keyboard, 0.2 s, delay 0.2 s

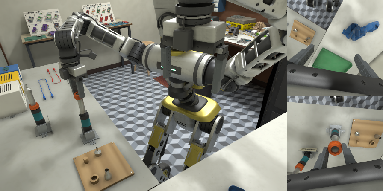R -274 388 694, 0 100 0, 74 0 -67, 36. L 89 206 407, 0 100 0, 75 0 -66, 110. Base. Camera 614, -3 51 86, 100 5 0

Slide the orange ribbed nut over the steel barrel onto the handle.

R> a1 f27 w1 q16 x10
